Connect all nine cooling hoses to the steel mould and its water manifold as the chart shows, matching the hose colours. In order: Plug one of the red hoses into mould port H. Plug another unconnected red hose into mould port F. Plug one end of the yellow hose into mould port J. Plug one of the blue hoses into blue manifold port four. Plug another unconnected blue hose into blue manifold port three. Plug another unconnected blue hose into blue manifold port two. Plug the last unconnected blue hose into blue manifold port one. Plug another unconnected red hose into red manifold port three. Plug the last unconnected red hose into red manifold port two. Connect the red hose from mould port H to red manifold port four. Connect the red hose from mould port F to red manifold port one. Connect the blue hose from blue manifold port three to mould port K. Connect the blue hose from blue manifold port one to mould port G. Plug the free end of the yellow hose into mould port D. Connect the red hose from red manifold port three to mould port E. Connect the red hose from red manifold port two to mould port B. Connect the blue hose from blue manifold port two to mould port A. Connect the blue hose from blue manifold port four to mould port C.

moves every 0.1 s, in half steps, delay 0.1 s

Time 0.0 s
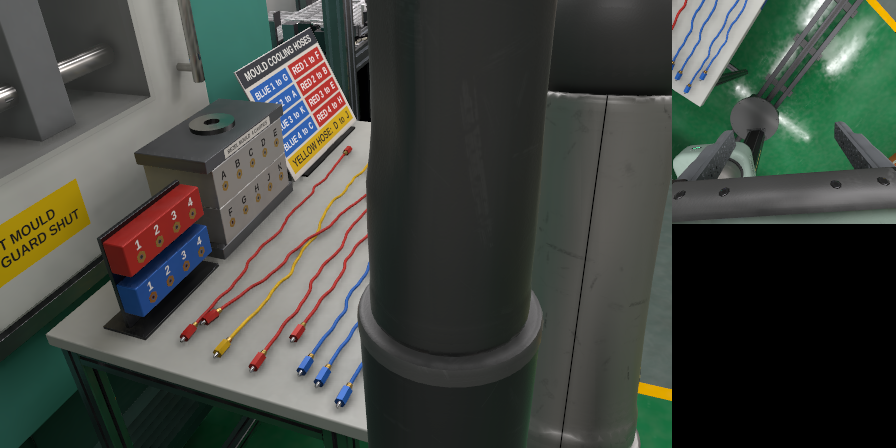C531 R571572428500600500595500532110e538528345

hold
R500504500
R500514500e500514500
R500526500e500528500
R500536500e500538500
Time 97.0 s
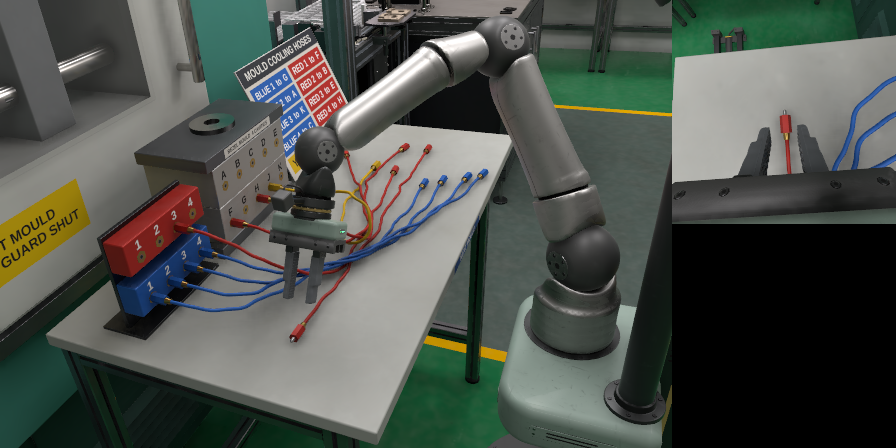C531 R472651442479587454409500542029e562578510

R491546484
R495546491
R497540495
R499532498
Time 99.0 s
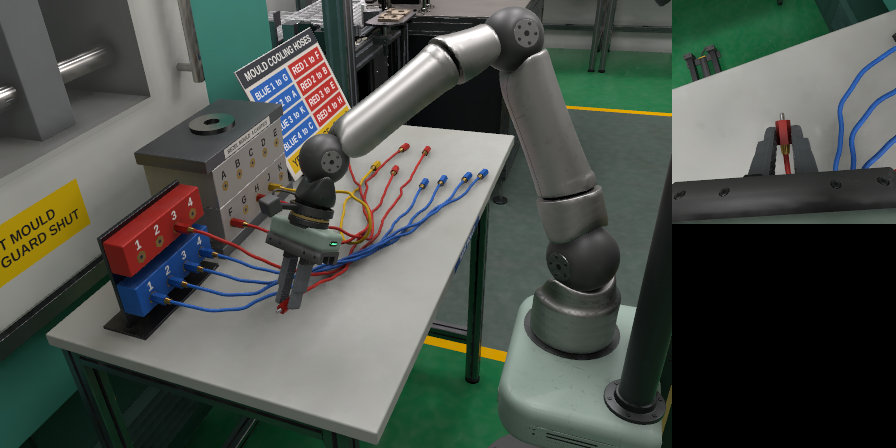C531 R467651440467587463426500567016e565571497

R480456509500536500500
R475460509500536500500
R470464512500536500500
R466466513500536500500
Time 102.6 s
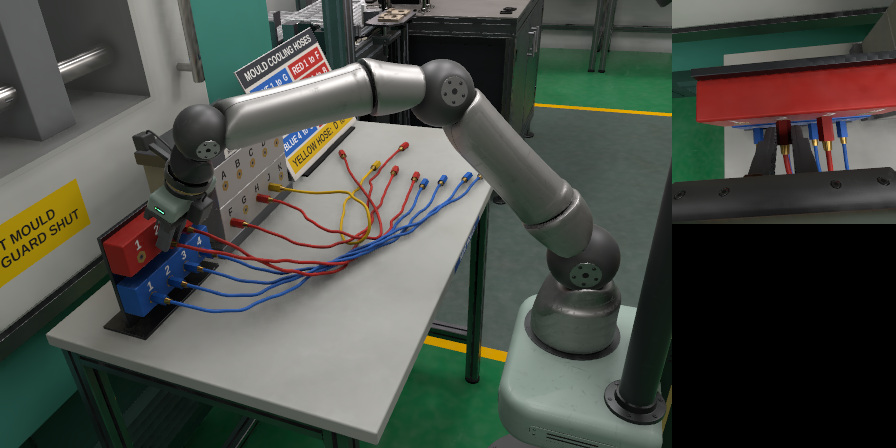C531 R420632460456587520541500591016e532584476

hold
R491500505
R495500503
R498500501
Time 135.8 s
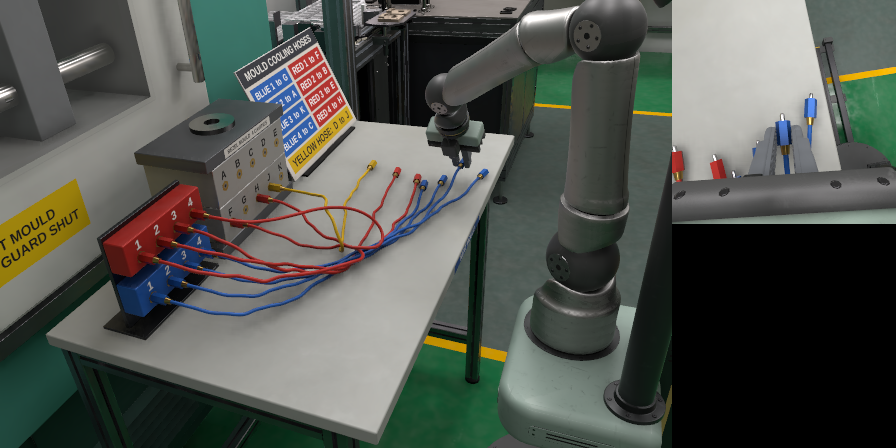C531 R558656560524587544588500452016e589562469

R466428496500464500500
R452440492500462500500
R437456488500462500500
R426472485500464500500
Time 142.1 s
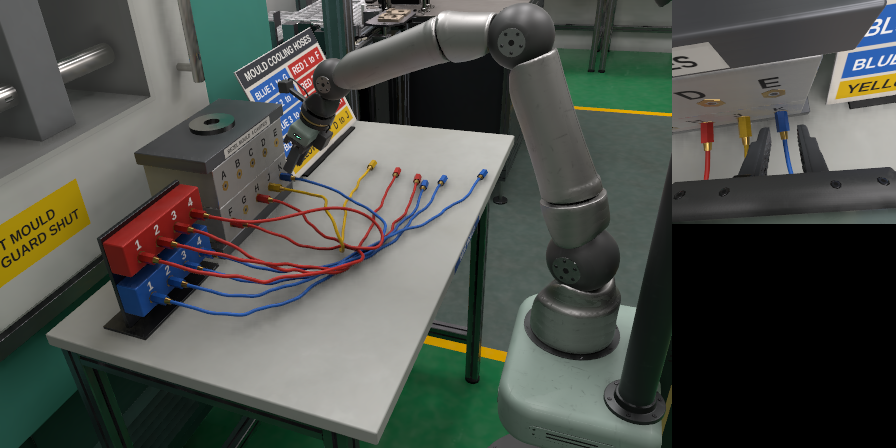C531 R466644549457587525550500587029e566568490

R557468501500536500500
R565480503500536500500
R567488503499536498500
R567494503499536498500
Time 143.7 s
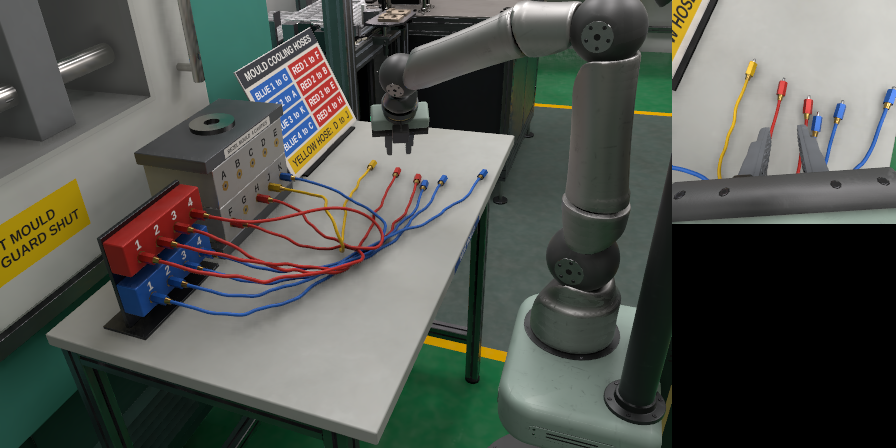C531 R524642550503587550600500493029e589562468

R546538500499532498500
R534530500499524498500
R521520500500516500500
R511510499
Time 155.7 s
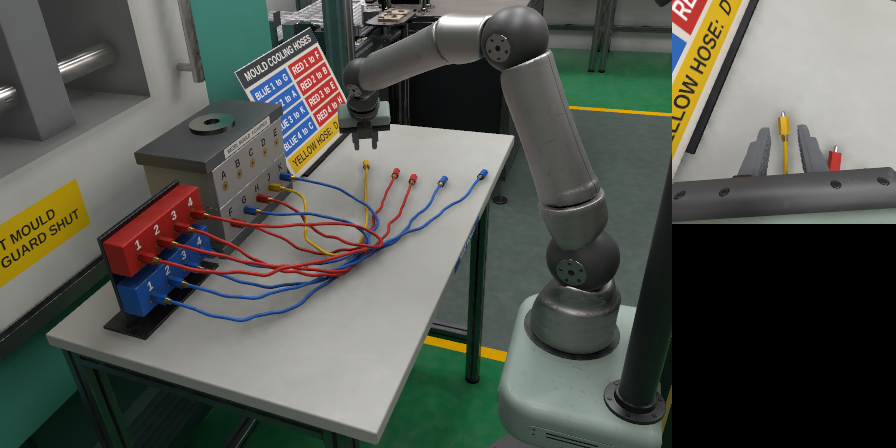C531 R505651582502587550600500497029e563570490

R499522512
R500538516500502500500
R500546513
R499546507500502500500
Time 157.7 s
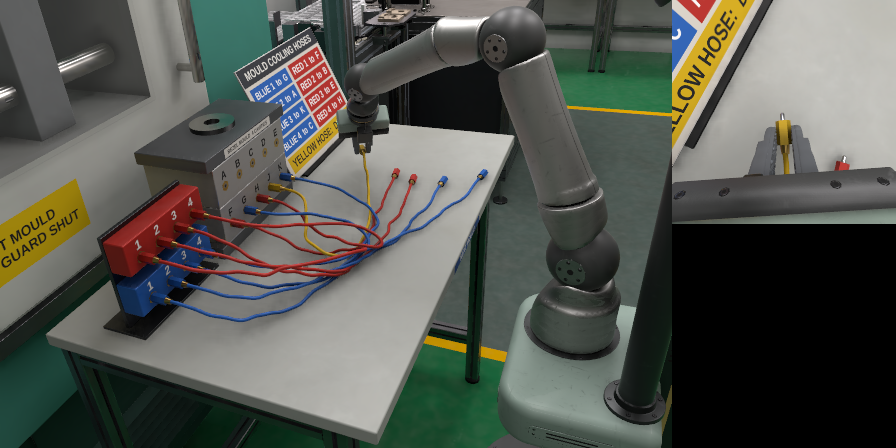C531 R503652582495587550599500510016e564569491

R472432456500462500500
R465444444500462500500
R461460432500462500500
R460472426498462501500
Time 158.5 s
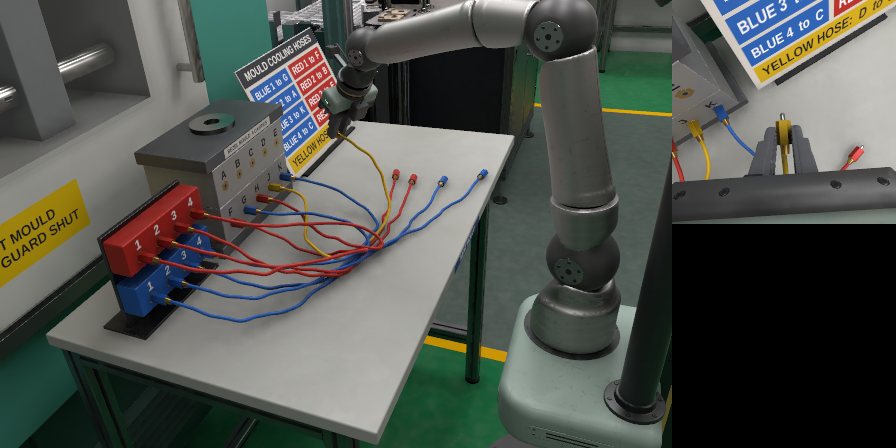C531 R488631556468586539577500564016e577564479

R448488428498464501500
R444492430498462501500
R440502444500464500500
R436506457500466500500
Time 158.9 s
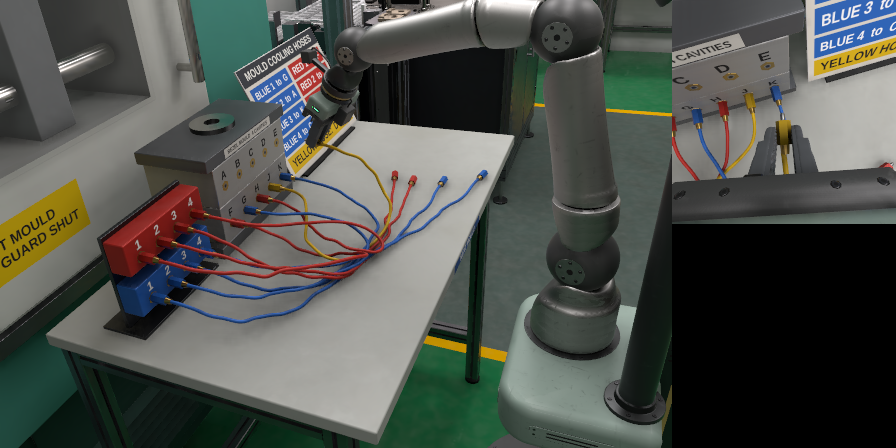C531 R478629542459586530559500581016e577564477

R442514481500478500500
R454516504
R473512510
hold
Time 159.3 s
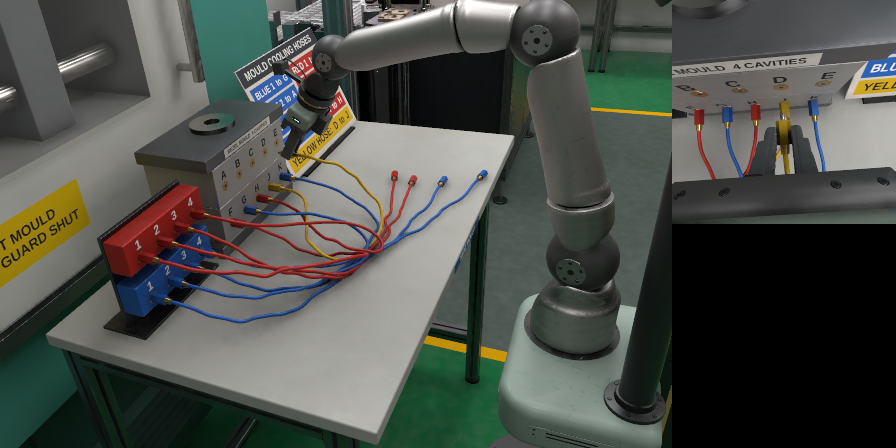C531 R464631535455587521541499591016e570566481

hold
hold
R489500506
R480500509
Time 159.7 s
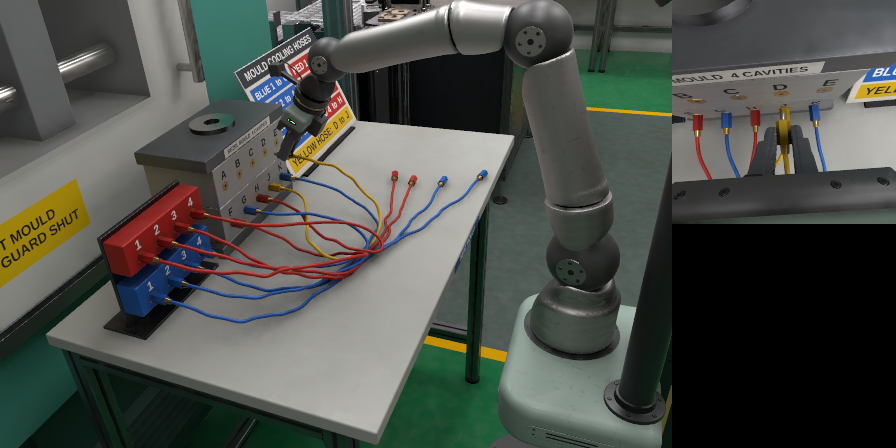C531 R463632536454586521541500591016e569566482

R480502509e485508519
R484498509
R486500508
R485500506
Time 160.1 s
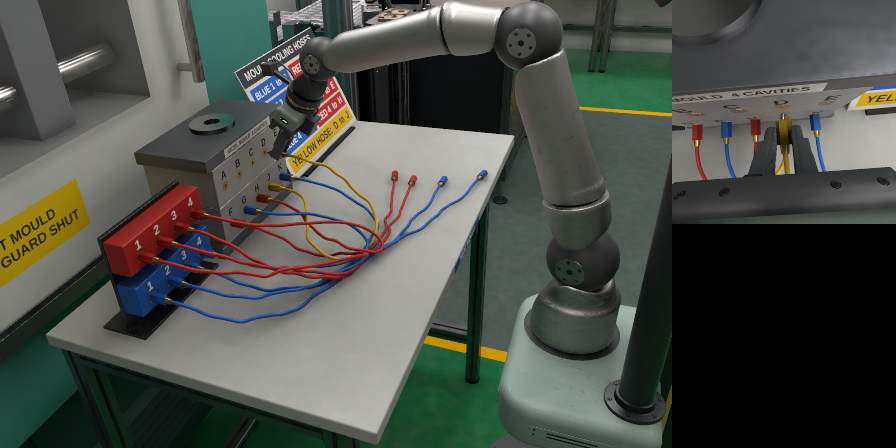C531 R459632538454586521542500591016e566567485

R486500508
R483500507
R483500507
R481500508
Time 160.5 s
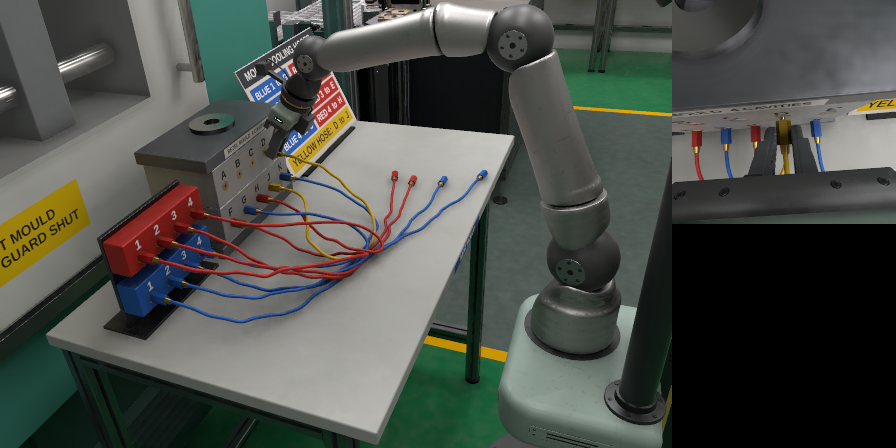C531 R457632539455587521542500591016e563569487

R481500508
R485500506
hold
R490500503
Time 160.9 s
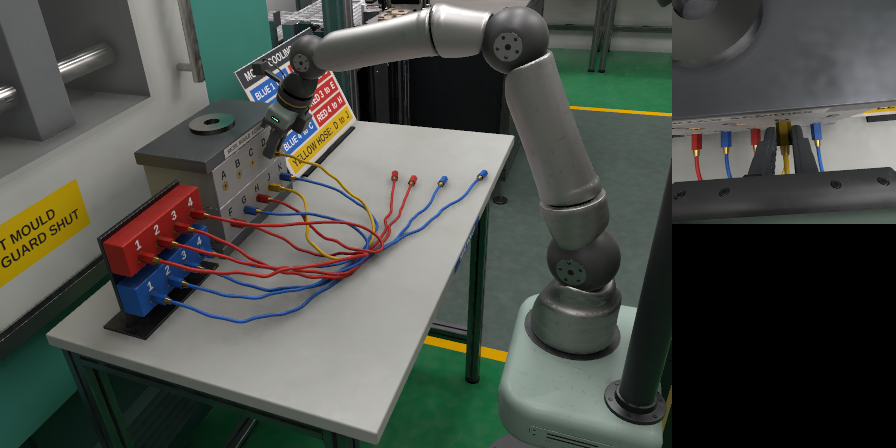C531 R456632539456587521542500591016e562569488

R494500501
R497500499
R501500497
R504500498
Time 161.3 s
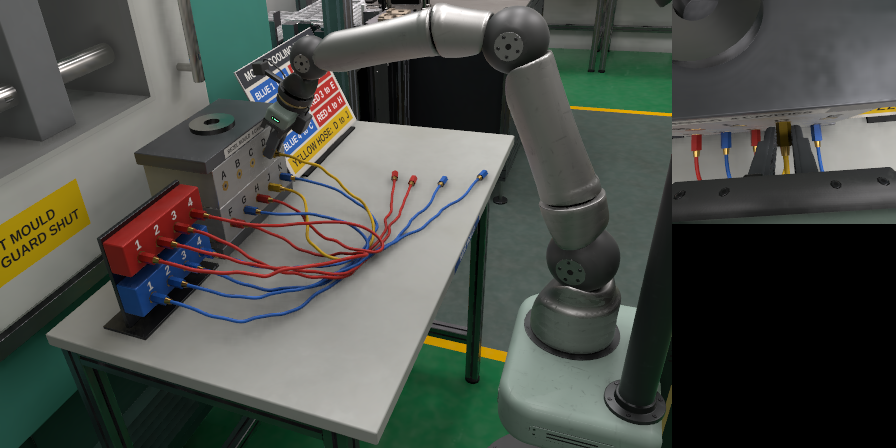C531 R455632539455587521542499591016e562569488

hold
hold
R500500500500500500500
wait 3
R500500500500500500515
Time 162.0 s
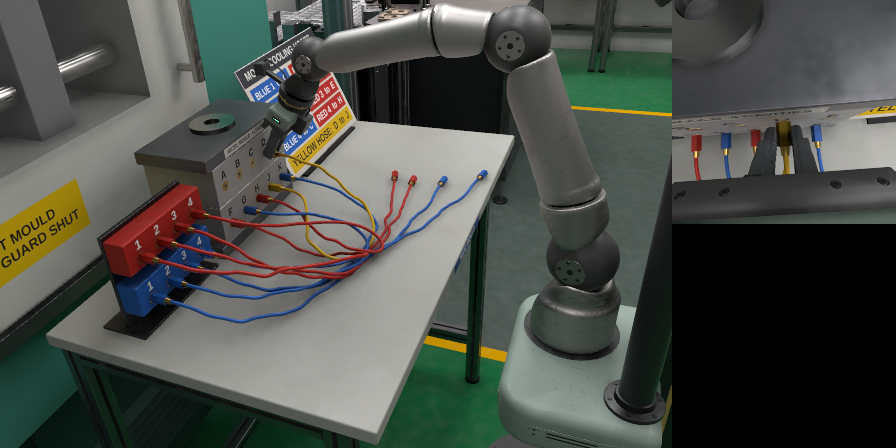C531 R455632539454586521542500591016e563569487

R500500500500500500513
hold
hold
R505492497
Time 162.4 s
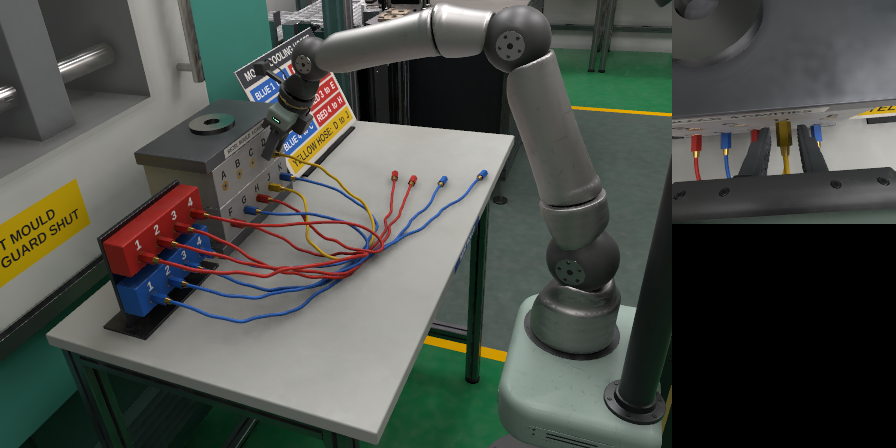C531 R455632539454586521542500591029e563569487

R516474491500502500500
R529460491500510500500
R546458500500522500500
R559468512500530500500
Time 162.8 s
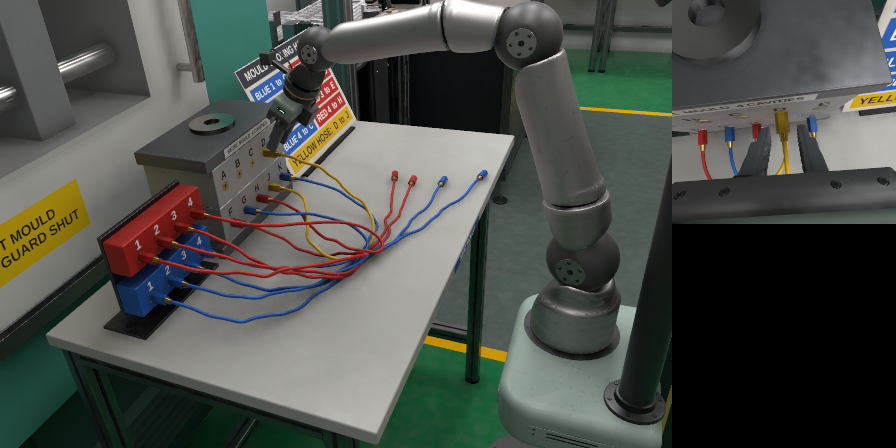C531 R459627538455586523545500590029e566567485

R567484523499534498500
R569498531497536499500
R570502533500536500500
R572502532500536500500
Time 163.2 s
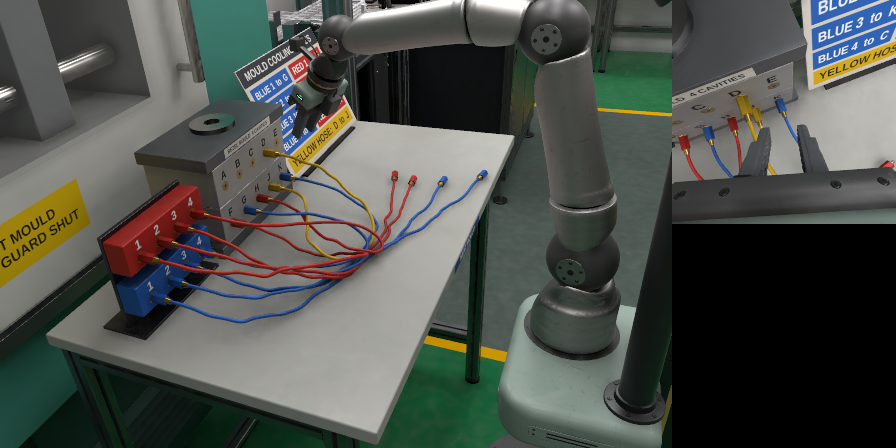C531 R475623544463586534568500573029e574564479

R570504533500536500500
R571506535499534498500
R572512532499534498500
R569518531500536500500
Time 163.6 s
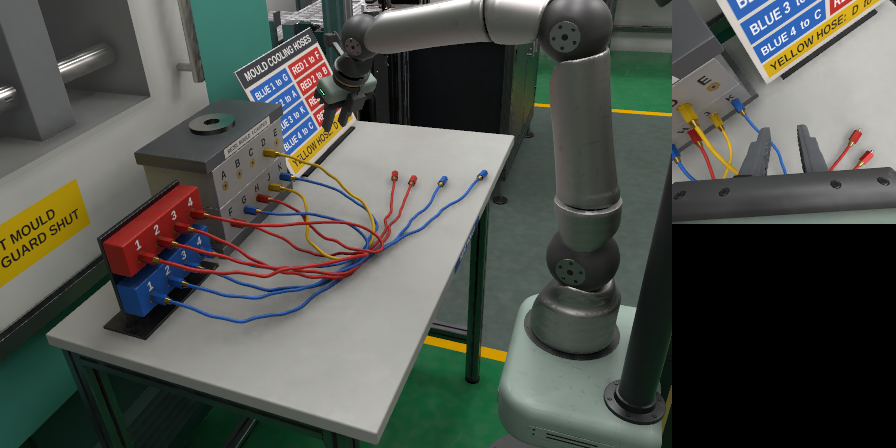C531 R489624550472586542583500556029e580563475

R566524530502536499500
R563532529501534497500
R560542527499534498500
R553550524500536500500
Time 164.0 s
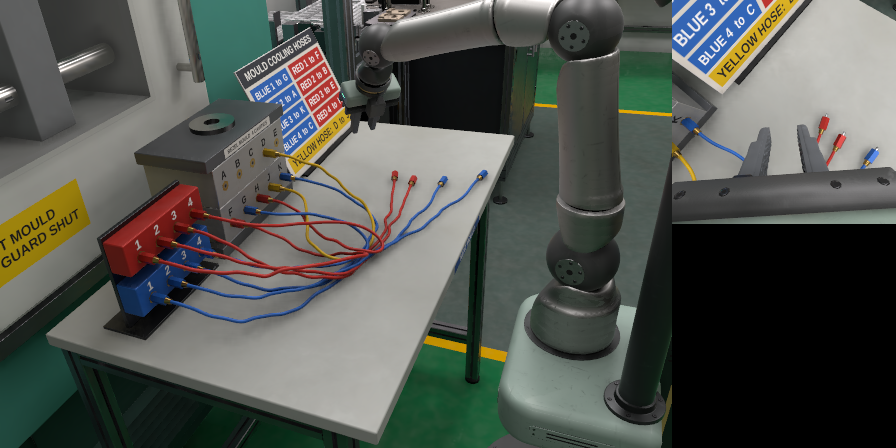C531 R504629557484586548595500531029e583563473

R547556520500536500500
R542560518500534500500
R536562517500534500500
R533556514500530500500
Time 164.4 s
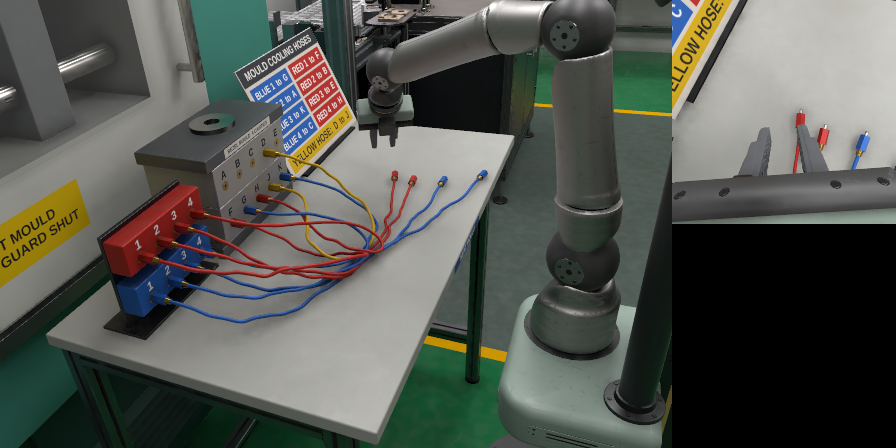C531 R516643562499587550600500501029e581563476

R524542510500522500500
R517526507500514500500
hold
hold
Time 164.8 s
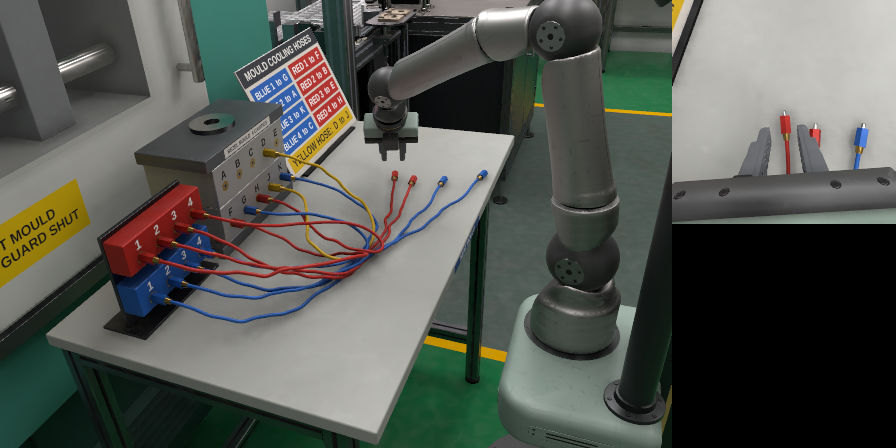C531 R520651564507587550599500486029e578564479

hold
hold
R500518509
R502536517
R502546517
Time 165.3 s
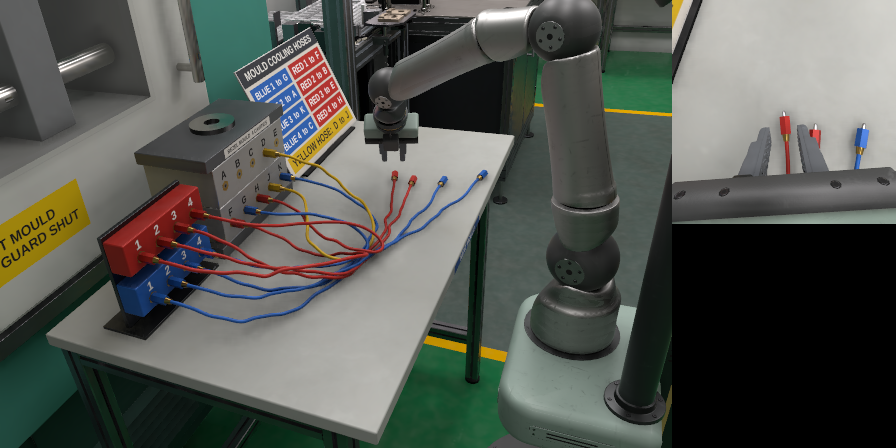C531 R520653565506586550599500486029e577564480

R501546511
R500542504
R500532500
R500518500
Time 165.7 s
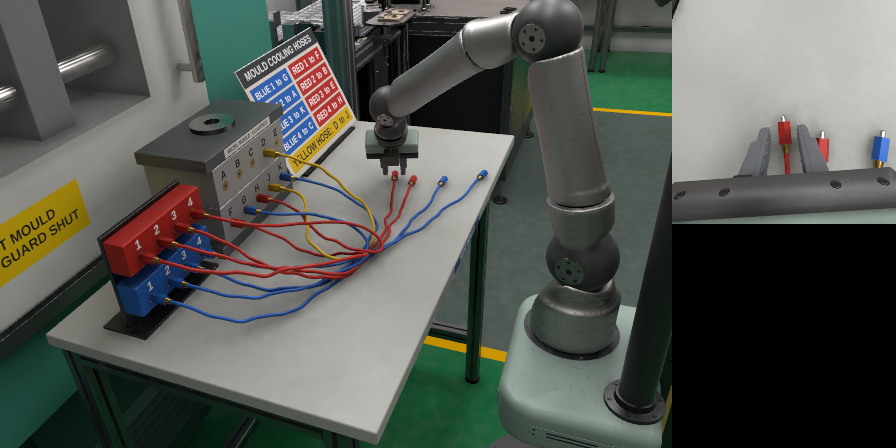C531 R521663567507587550599500486029e573565484

R500508500
R500502500
hold
R500500500500500500471
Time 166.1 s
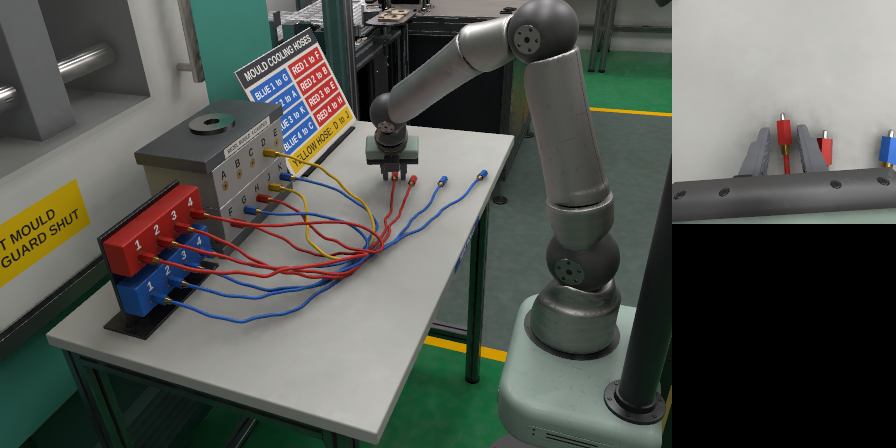C531 R521665567506587550599500486029e571566485

hold
hold
hold
R500496500500498500500
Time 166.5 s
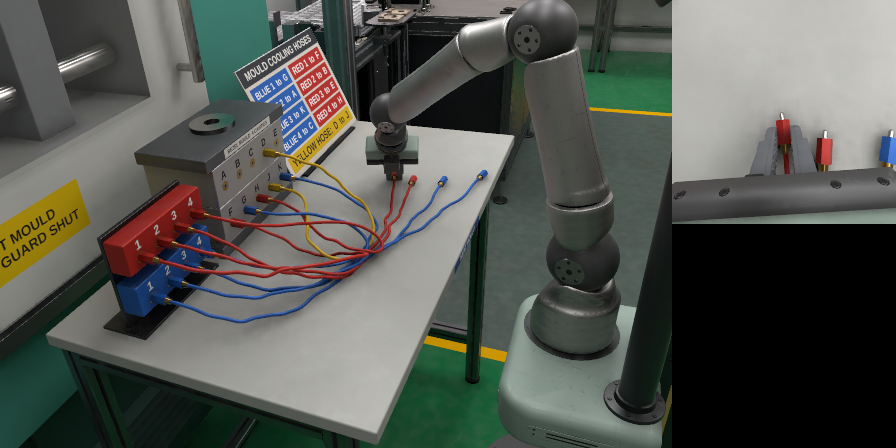C531 R521665567507587550599500486014e571566485

R495478498500496500500
R489458497500490500500
R486442496500480500500
R486436494500470500500
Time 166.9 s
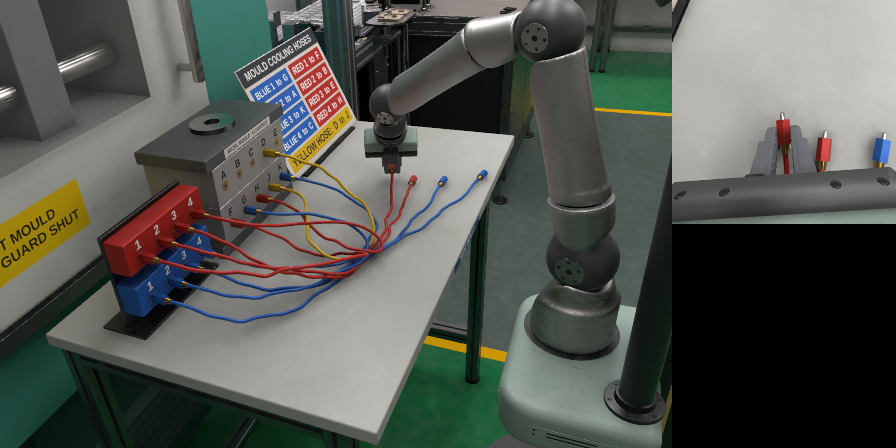C531 R519659567503587550600500493014e574565483

R483432493500464500500
R477432492500464500500
R471436488500464500500
R465442485500464500500
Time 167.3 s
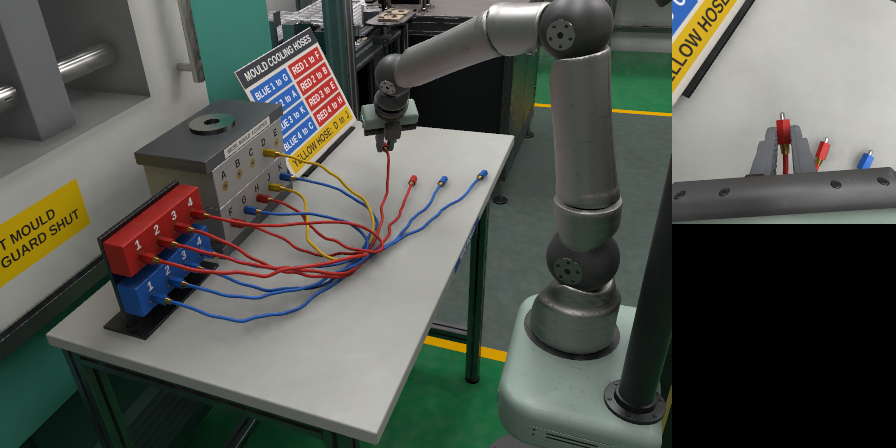C531 R515644565490587549598500519014e581563477

R456448481500464500500
R449454477500462500500
R445462473500462500500
R442466472500464500500
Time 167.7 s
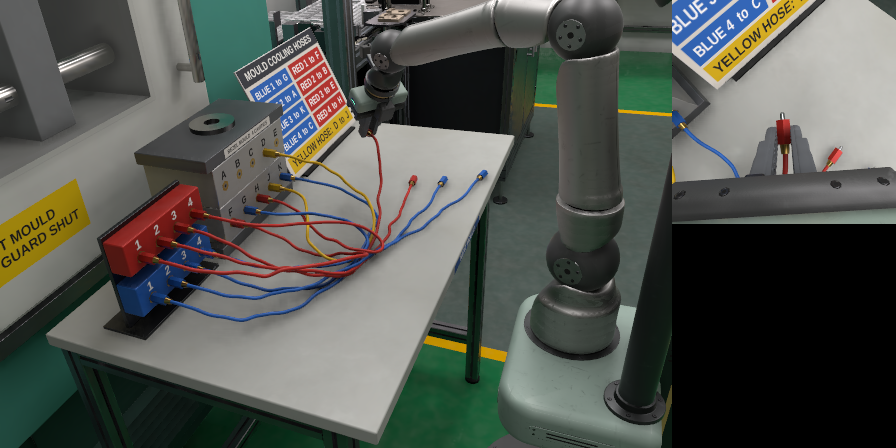C531 R505633560477587544589500546014e583563474

R439470471500464500500
R438474470500464500500
R437478468500464500500
R439484467500462500500
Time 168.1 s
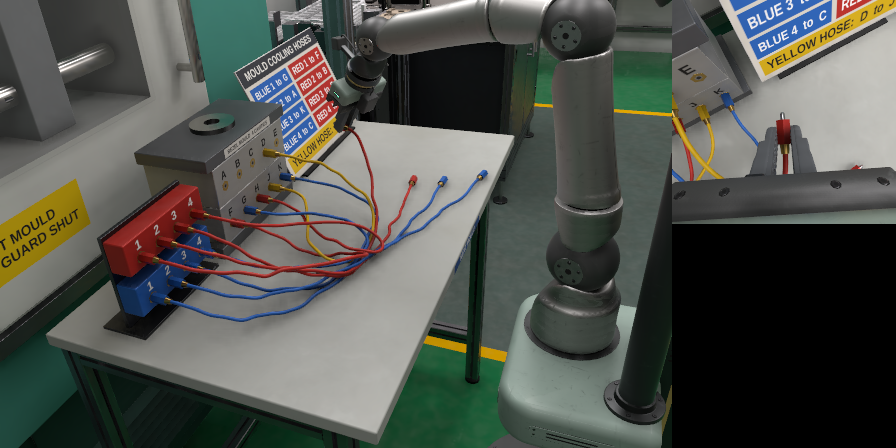C531 R491626553466587537573500568014e581563475

R438494465498462501500
R439506467498464501500
R440518478500466500500
R445524491501472502500
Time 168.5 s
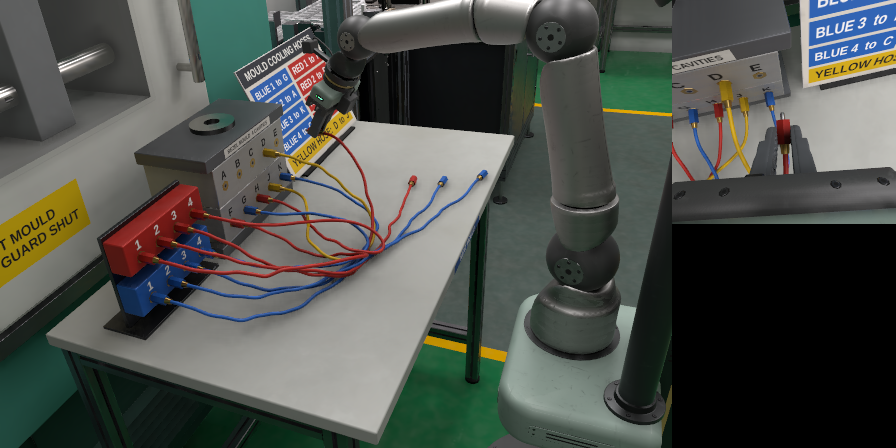C531 R477626546457587525551500586014e576564479

R454528504501484502500
R465526512500494500500
R481516508
R495506503
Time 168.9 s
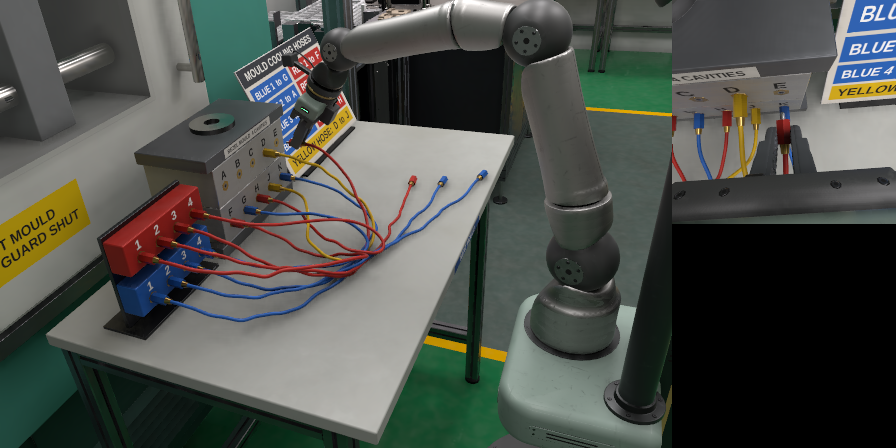C531 R469631547455587521541500591014e569566485

hold
hold
R493498504
R483498507
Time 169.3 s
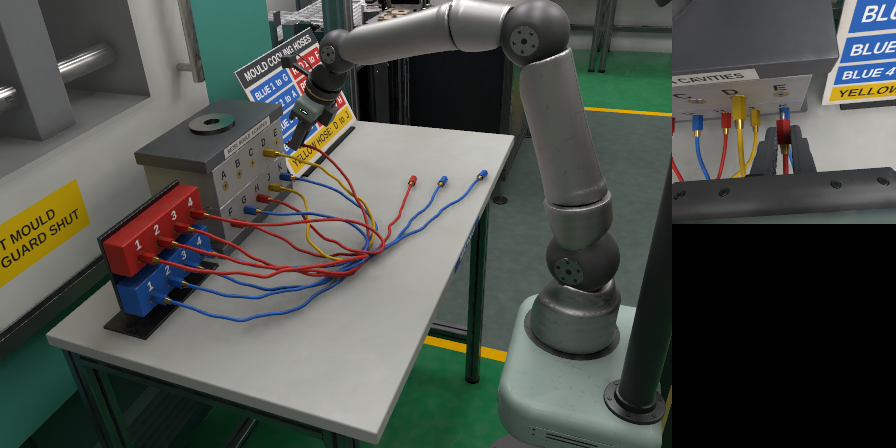C531 R468632547455587521541500591014e569567485

R480500509
R484500509
R486500508
R485500506
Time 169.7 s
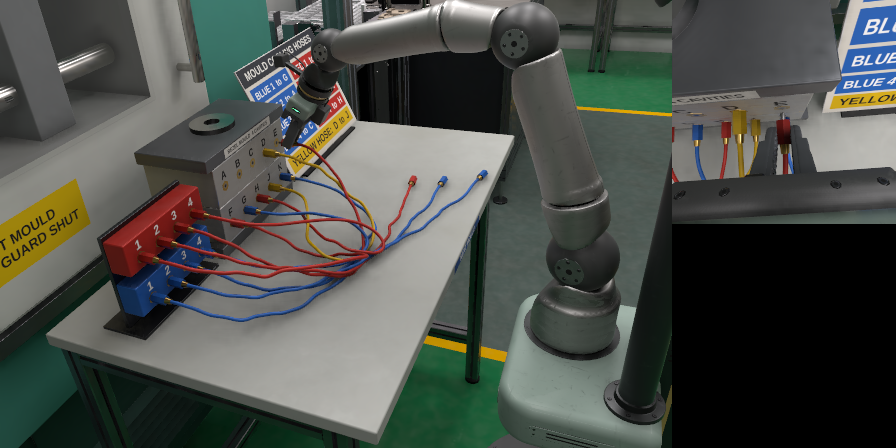C531 R464632549455587521541500591014e566568487

R485500506
R485500506
R483500507
R481500508
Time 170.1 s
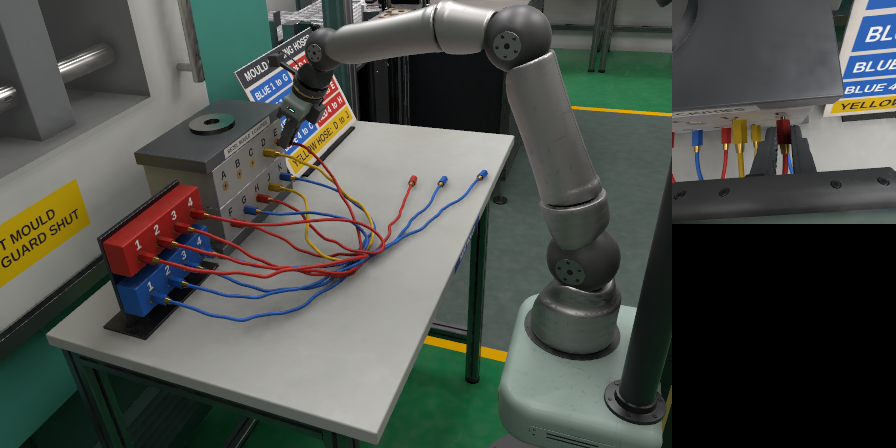C531 R462632550456587520541500591014e563569489

R481500508
R485500506
hold
R491498505
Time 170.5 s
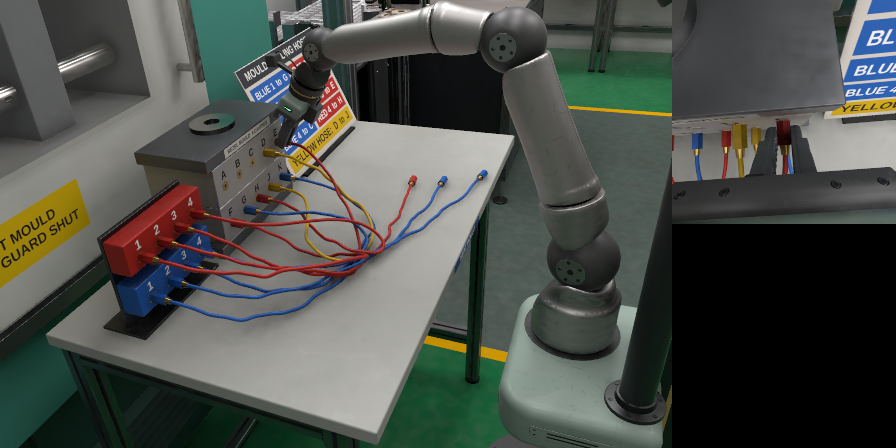C531 R461632551456588520541500591014e562570490

R496498502
R500498500
R502498499
R504498498
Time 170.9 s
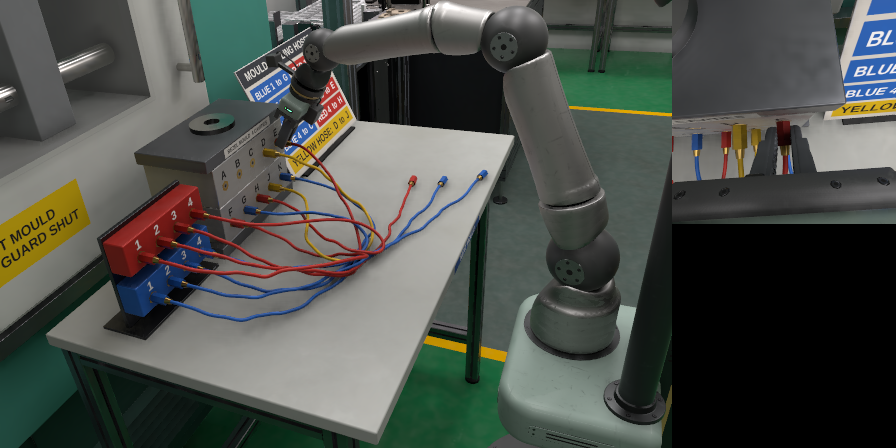C531 R461632551455587521541500591014e562570490

hold
hold
hold
hold
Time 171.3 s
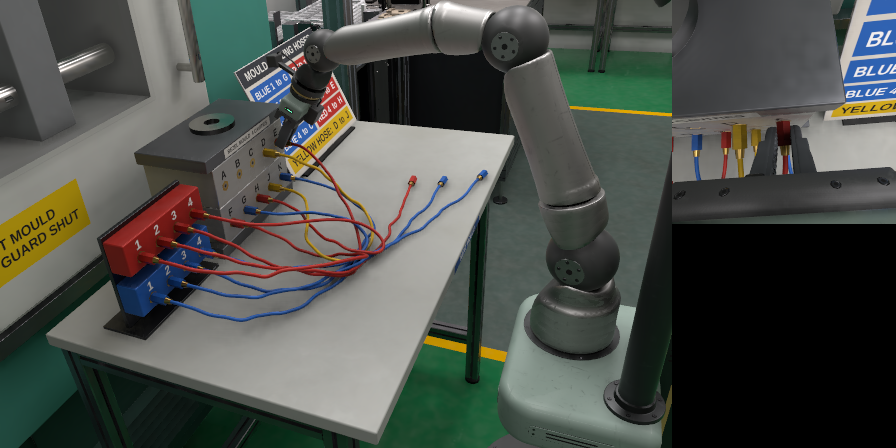C531 R461632551454587521541500591014e563569489

R500500500
hold
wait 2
R500500500500500500515
hold
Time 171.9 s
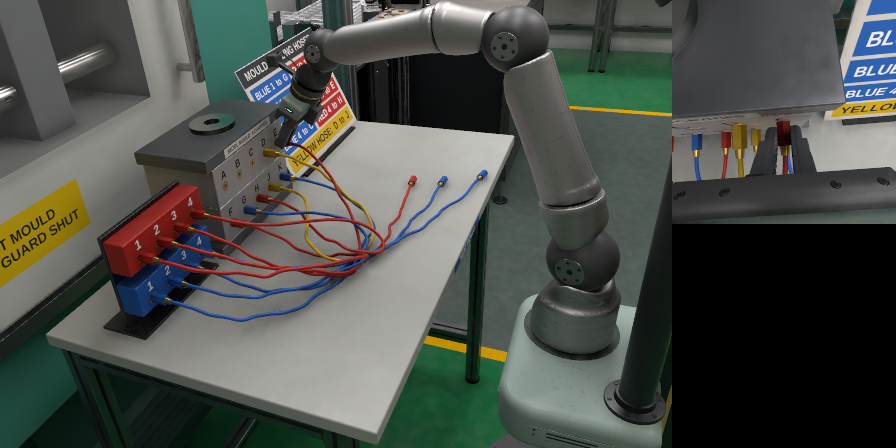C531 R461632551455587521541500591014e563569490

hold
hold
R505492497
R517472493500504500500
R531458490500512500500
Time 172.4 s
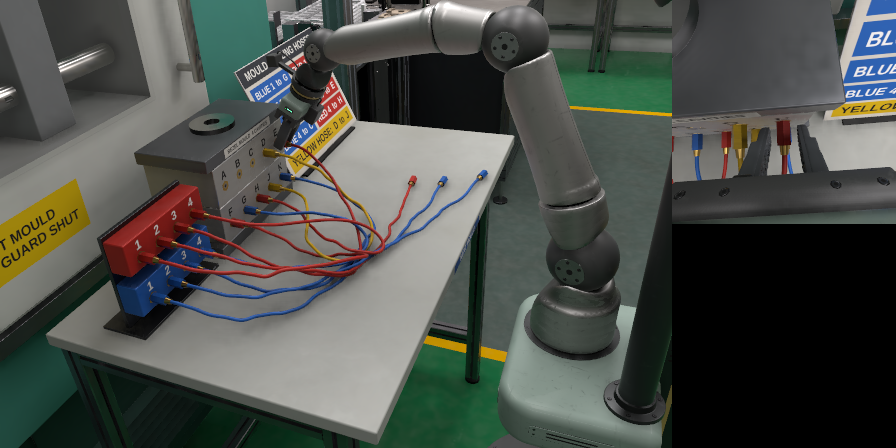C531 R461632550455587521541500591029e563569489

R544458492500524500500
R554470498500534500500
R561484504500536500500
R566496508500536500500
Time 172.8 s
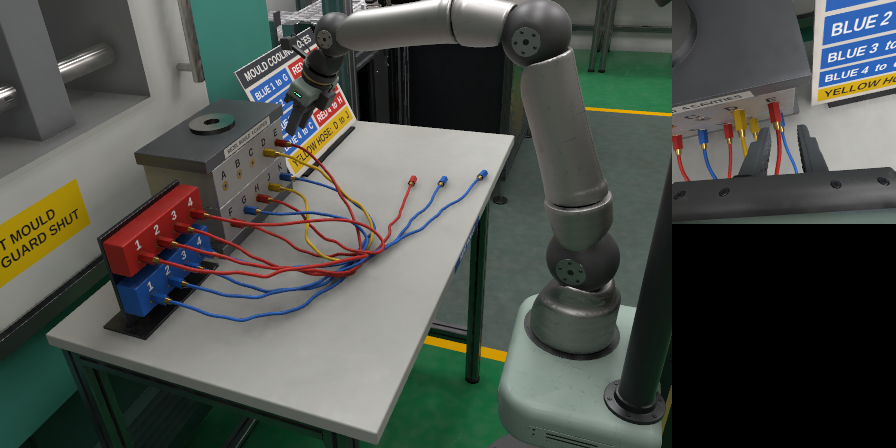C531 R470623549458586528556500583029e570566483

R566502510500538500500
R567502511499538498500
R567502511499538498500
R568504509500536500500
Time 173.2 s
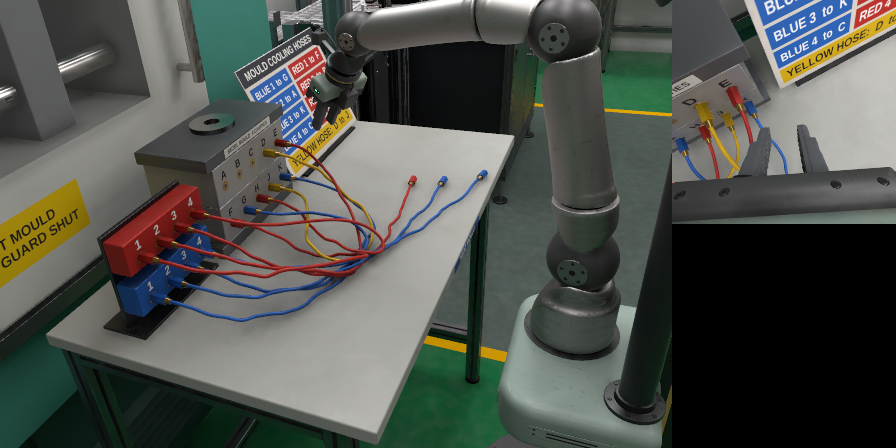C531 R485623551468587539577500563029e577564477

R568508509500536500500
R566512510499538498500
R564518509499538498500
R564524509500538500500
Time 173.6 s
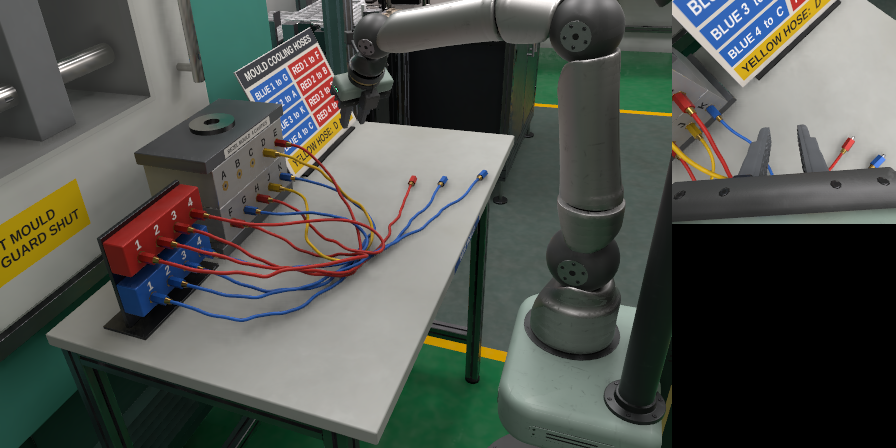C531 R500625553480587546592500539029e584562472

R561528508500538500500
R557536508499536498500
R551542507501536497500
R548548506502538499500
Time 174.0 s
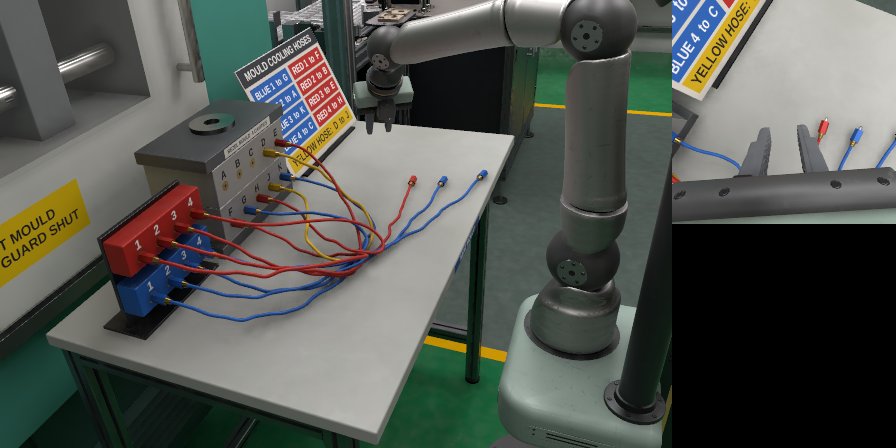C531 R513631555494587549599500511029e586562471

R543552504500538500500
R539556504500536500500
R536556503500536500500
R531548504500532500500
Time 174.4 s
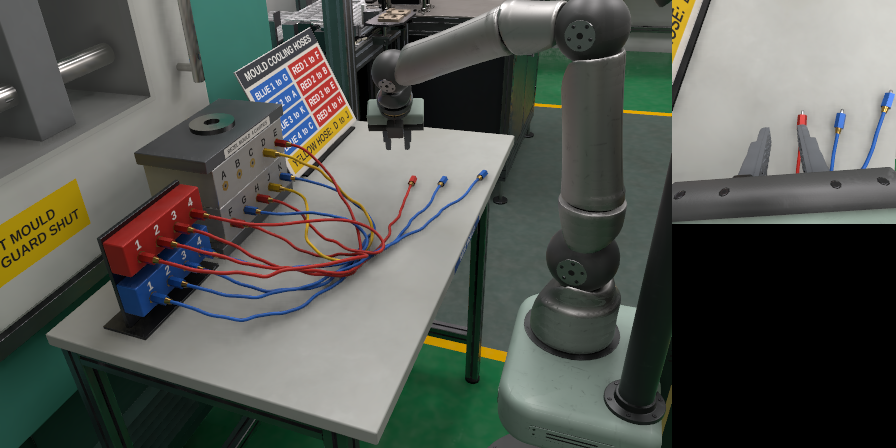C531 R523643556508586550599500483029e584562472

R524536503499524498500
R516524500500516500500
R507512501500508500500
hold
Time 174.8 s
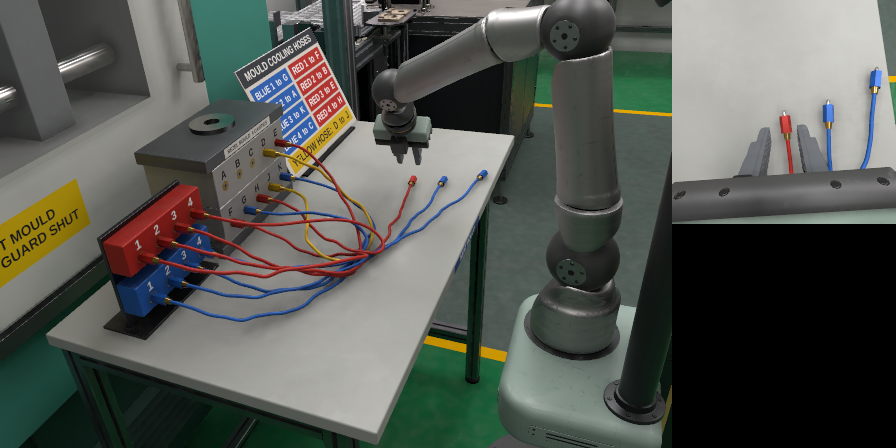C531 R529651557518586547593500464029e581563475

hold
hold
R502516508500496500500
R506536515500492500500
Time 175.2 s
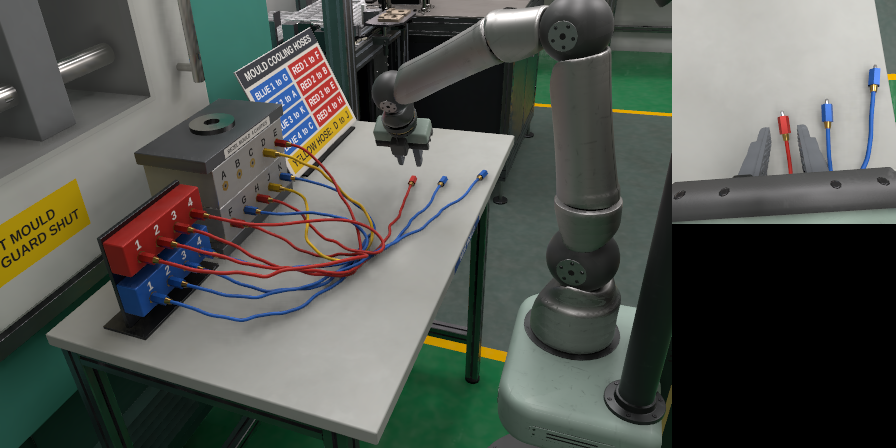C531 R529651557519586547593500463029e580563476

R506546515500490500500
R503546510500492500500
R501540506
R501532502500498500500
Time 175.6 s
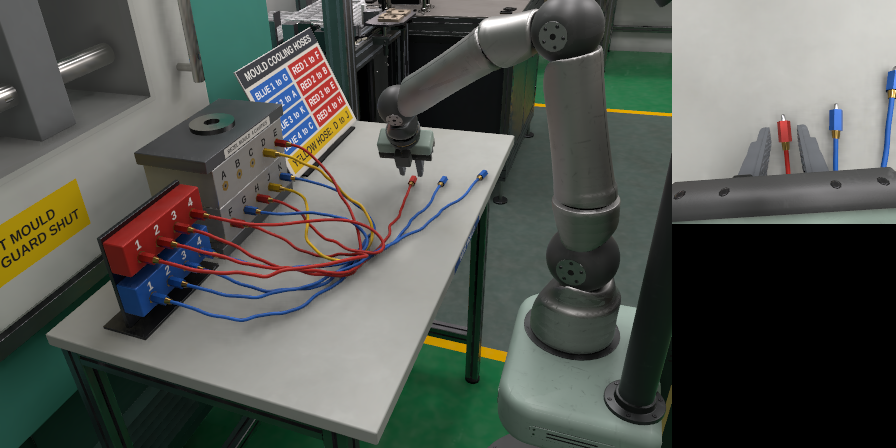C531 R530660560516586548595500469029e578564478

R500520500
R500508500
hold
R500500500500500500471
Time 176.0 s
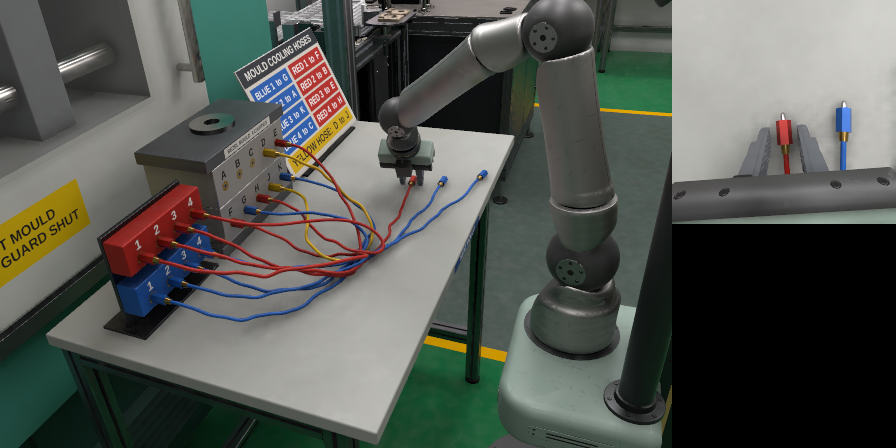C531 R530665560516586548595500470029e576564480

hold
hold
hold
R500496500
R495476498500496500500
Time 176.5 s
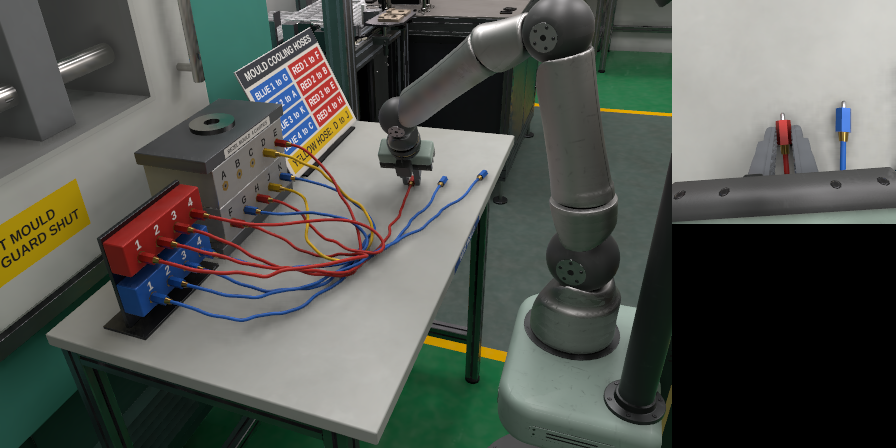C531 R530665560516586548595500470016e576564480

R490452494500490500500
R485430490500478500500
R481416490500468500500
R474414485498464501500
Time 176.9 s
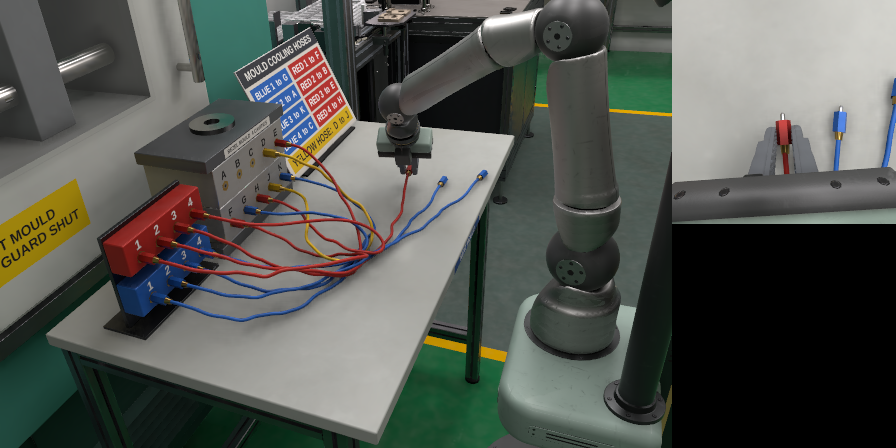C531 R528656559511586549598500479016e581563476

R463420477498464501500
R450434466500464500500
R436448457500462500500
R429464452500462500500
